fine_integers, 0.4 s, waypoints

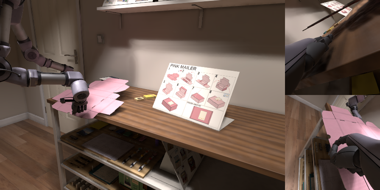R 254 -208 790, 2 9 -100, 23 97 9, 0, tips 33 78 95, 27 111 121, 5 41 64, -11 37 59, -27 36 54. L 475 257 760, 27 -32 -91, -58 70 -42, 29, tips 55 -104 75, 30 -143 97, 5 -153 102, -20 -145 97, -44 -122 85. Base. Camera -41 -1192 1217, 57 77 -29, 80 -59 2
25438,-20750,78983,3629,31076,1443,0,3263,7836,9452,2656,11101,12060,500,4062,6417,-1119,3714,5900,-2680,3599,5441,47494,25694,75971,-9919,27578,-6022,2930,5500,-10391,7459,3030,-14330,9695,500,-15312,10175,-2014,-14506,9742,-4420,-12167,8506,0,0,0

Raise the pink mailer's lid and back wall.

25402,-20863,78894,3642,31091,1310,0,3259,7842,9448,2657,10824,12136,500,4069,6419,-1079,3719,5890,-2679,3601,5433,50265,19185,76060,-9925,27570,-6038,2940,5483,-10349,7490,3045,-14340,9682,500,-15347,10239,-2020,-14458,9768,-4471,-12159,8502,11,-1,-3
